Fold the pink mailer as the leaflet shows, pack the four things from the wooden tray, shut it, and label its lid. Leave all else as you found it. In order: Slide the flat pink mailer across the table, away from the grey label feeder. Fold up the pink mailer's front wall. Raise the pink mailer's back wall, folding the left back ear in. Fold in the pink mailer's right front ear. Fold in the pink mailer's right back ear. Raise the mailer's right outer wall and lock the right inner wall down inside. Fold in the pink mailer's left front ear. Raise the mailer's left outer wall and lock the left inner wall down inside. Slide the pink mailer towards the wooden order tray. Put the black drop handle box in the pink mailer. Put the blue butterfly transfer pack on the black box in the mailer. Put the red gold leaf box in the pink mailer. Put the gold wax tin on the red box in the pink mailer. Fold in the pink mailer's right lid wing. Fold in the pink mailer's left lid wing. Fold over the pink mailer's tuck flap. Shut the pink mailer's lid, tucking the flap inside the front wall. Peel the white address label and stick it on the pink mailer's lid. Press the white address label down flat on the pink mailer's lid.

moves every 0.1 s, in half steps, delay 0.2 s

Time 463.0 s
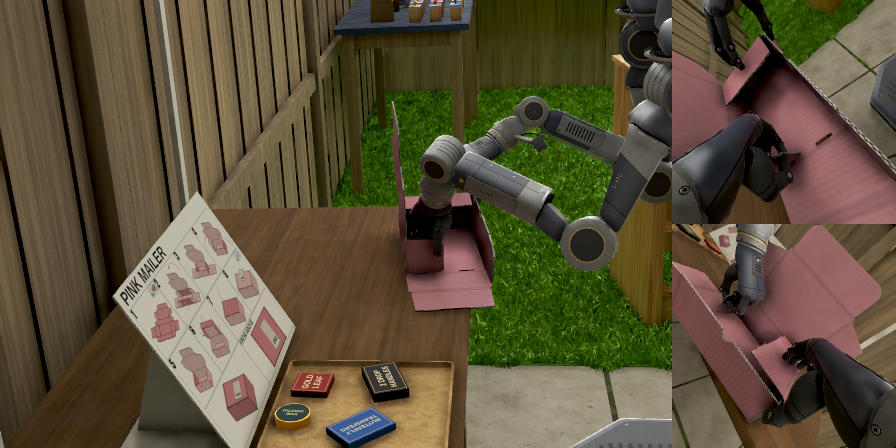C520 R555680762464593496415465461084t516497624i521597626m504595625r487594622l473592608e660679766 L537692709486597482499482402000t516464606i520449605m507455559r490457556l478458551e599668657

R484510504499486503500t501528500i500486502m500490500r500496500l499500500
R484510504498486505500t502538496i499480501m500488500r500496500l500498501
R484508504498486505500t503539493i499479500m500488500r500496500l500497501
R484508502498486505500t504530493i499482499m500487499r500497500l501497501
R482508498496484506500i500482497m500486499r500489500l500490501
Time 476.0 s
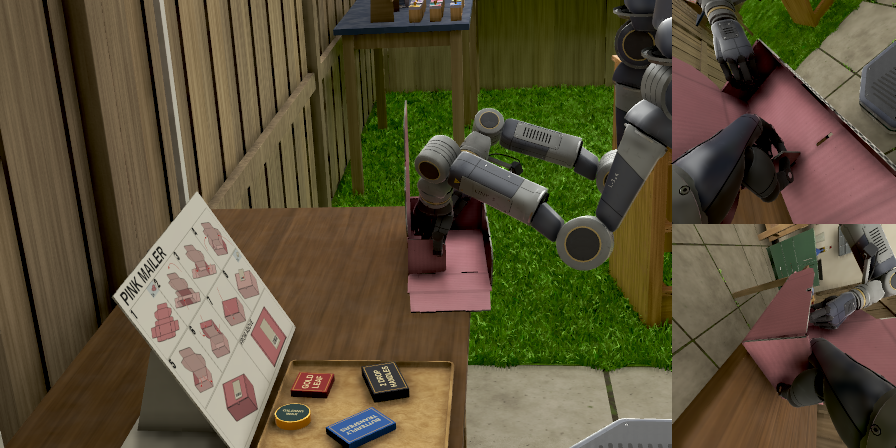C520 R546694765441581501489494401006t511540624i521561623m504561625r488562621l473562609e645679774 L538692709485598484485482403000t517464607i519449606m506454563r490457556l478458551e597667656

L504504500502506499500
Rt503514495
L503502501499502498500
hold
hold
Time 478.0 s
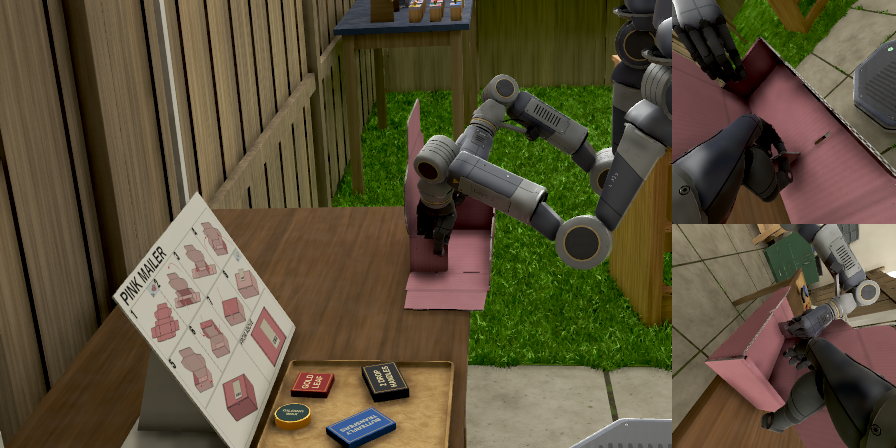C520 R555675759450587503484495401094t515491623i521603625m504598626r488597622l472599605e640678776 L539692709485598485479482404000t516464606i520449606m506453563r490457556l478458551e597667656

R487498445500498489500
R484514455500500489500
R484530465500500489500
R485546478498500490500
R487556488498498490500
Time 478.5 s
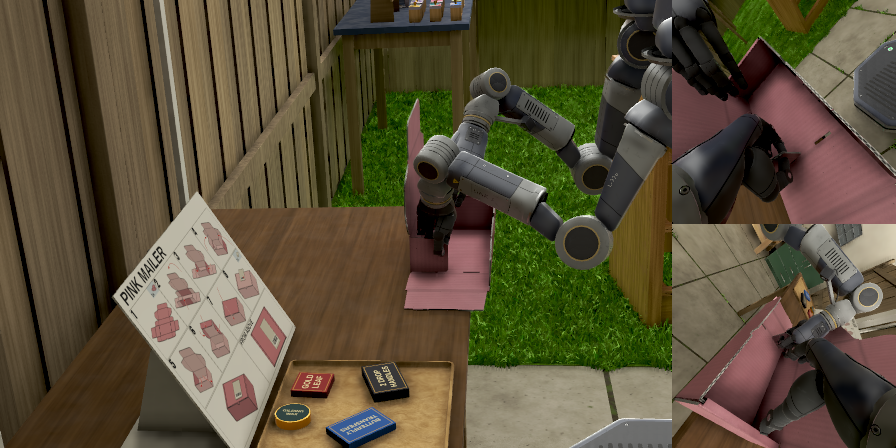C520 R552673746461592503485497401096t515488623i521601626m504606625r488607621l472603603e630675777 L539692709485598485479482404000t516464606i520449606m506453563r490457556l478458551e597667656

R486562492500498489500
R486558492501500491500
R491536495
hold
hold
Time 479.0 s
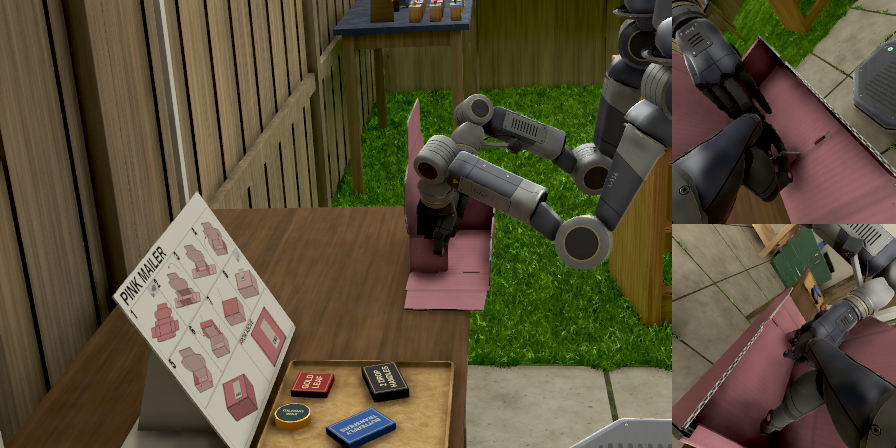C520 R548688742470595503485498401096t515488623i521601626m504606625r488607621l472603603e630675776 L539692709485598485479482404000t516464606i520449606m506453563r490457556l478458551e597667656

hold
hold
R501502502
R501516502
R500532500
R498540501
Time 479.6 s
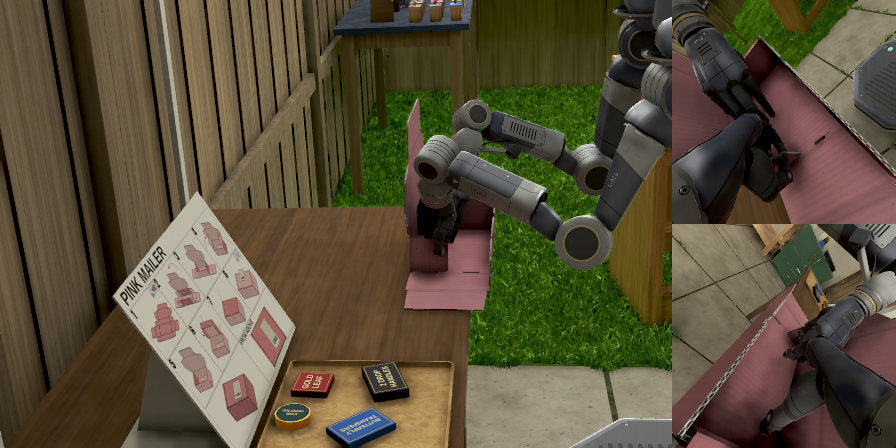C520 R548690742470596503485498401096t515488623i521601626m504606625r488607621l472603603e630675776 L539692709485598485479482404000t516464606i520449606m506453563r490457556l478458551e597667656

R498538501
R498532501
R500534500i501505498
R499536503i501506498
R497536503i502507498
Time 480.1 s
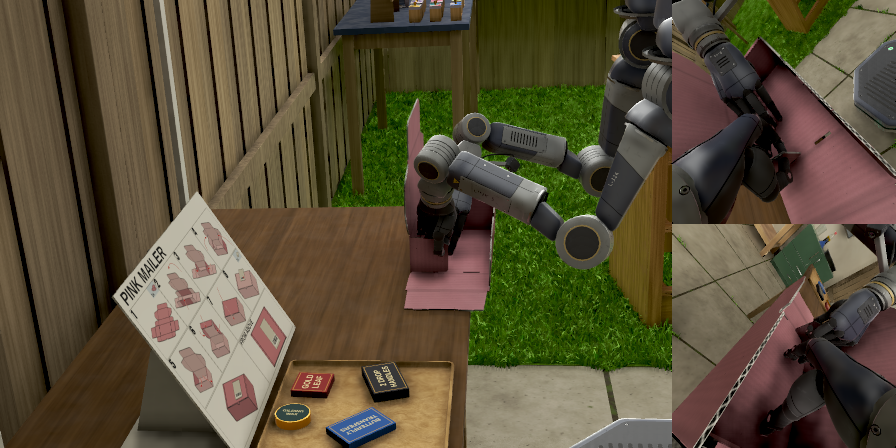C520 R547697742469595502485497401096t514487623i520601625m504606625r488607621l472603603e633676775 L539692709485598485479482404000t516464606i519449606m506453563r490457556l478458551e597667656

Rt503502501i503507498
Ri503506498
hold
Rt504503501i504503499 Lt503482490i503512490m500501500
Lt501494497i501505497
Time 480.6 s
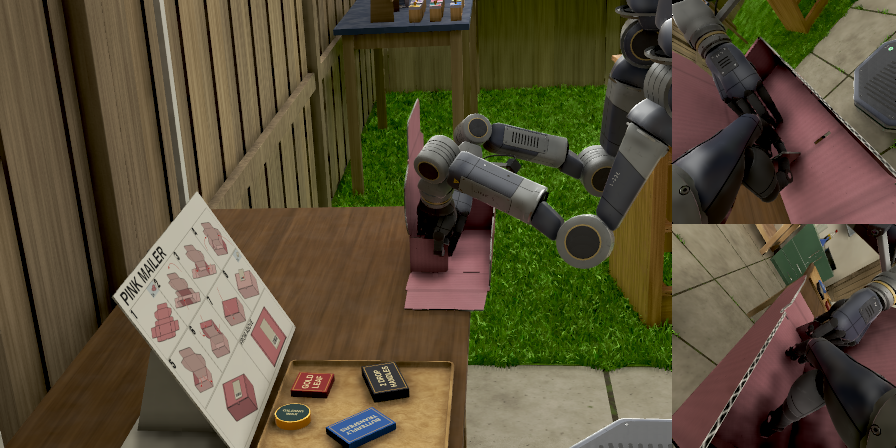C520 R547697742469595503484498401096t513486622i519607624m504607625r488607621l472603603e633676775 L539692709485598485479482404000t516464606i520449606m506453563r490457556l478458551e597667656

Rt504504502 Lt500501500i500499500m500500501
Ri504502500m500500501 Lt500502500i500498500
Rt504505502 Lt500503499i499496500
Ri505501500m501499501 Lt500504501i499495500
Ri505500501l500501499 Lt500510500i498487501m500500502r500502504l501502502
Rt504505502 Lt501509501m500501505l500501503
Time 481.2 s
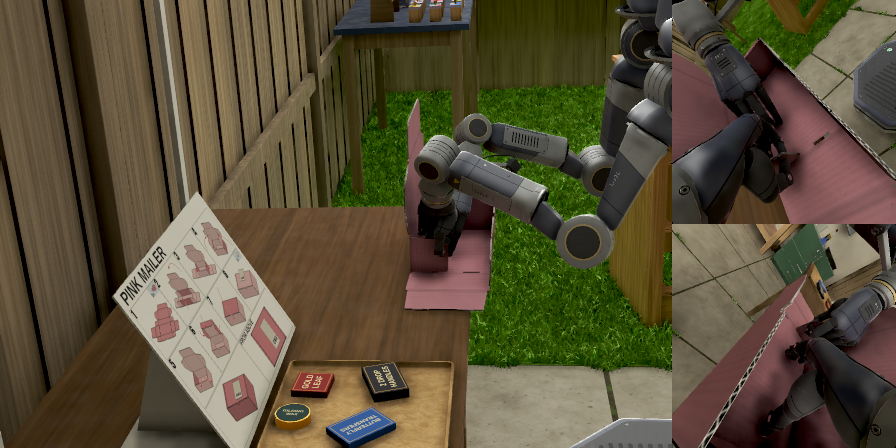C520 R547697742469595503484498401096t514486622i520608623m504607625r488607621l472603603e633676775 L540692709485598485479482404001t516466607i519447606m506453563r490457556l478458551e597667656

Rt504505502i504499501 Lt502505500i499491502m500503508r500502507l501502506
Rt504506502 Lt501500499m500501506r500500504
Ri504498501 Lm500501504r500500503l500500502
Rt505507502m499499500 Lm500501503r500500502l500500502
Ri504498501 Lr500500502
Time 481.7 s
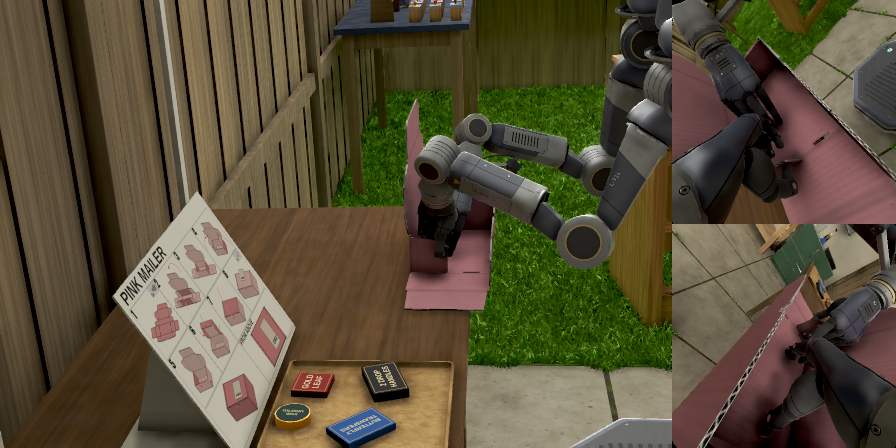C520 R547697742469595503484498401096t515486622i521607624m505607625r488607621l473601604e633676775 L539692709485598485479482404016t517476607i518434608m506456571r490459562l478461556e597667656

Rt505508503 Lr500500502
L498500501500498500500m500500501r500500502l501500501
Rt505509503i503497501 L504486499507488497500l501500501
L509470494514478492500r500501501
Ri503496502 L510466494516476492500
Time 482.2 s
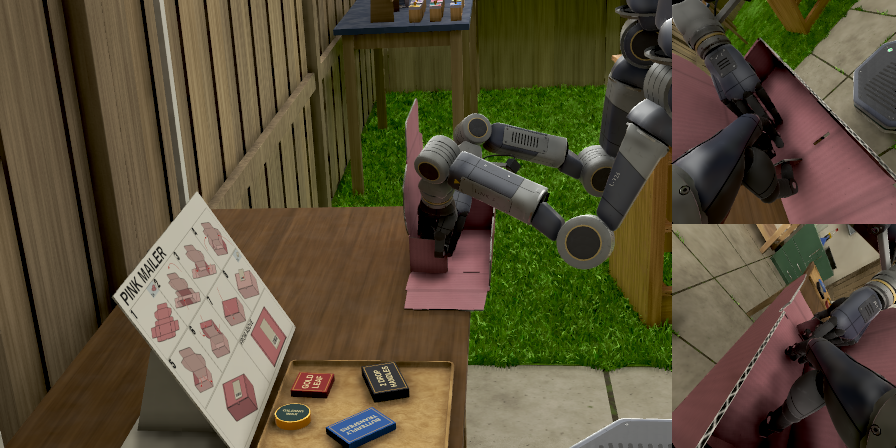C520 R547697742469595503484498401096t515486622i521608623m504606625r488607621l473601604e633676775 L539692708485598485479482404015t517475606i518433608m506457574r490459565l478461559e597667656

Rt505509503i503495502m500501500 L510466494516474492500
L512468491516474492500
Ri503495502 L513470489516474492500t501498500
Rt505510503i503494502 L513472484516474492500
Rm501500500 L514474480518474491500
